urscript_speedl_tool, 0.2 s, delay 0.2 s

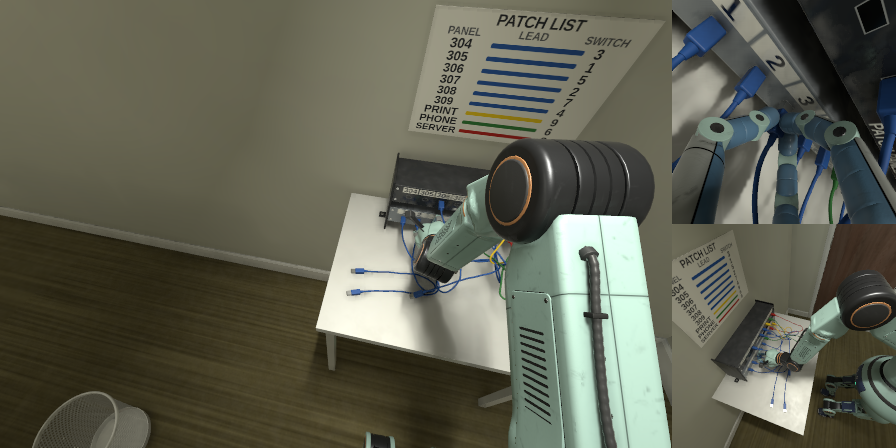R 283 672 518, 29 55 79, 92 -38 -7, 6, tips 0 -14 147, 4 2 144, -10 10 147. Base. Camera 758, 0 78 62, 100 0 0

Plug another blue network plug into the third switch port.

speedl(in_tool([0.008, 0.001, 0.012, 0.00, 0.00, 0.00]), a=5)
rq_move(255)
set_thumb([0.000, 0.005, -0.001])
set_index([0.000, 0.000, 0.000])
set_middle([0.000, 0.000, 0.000])
set_base([0.000, 0.000, 0.00])
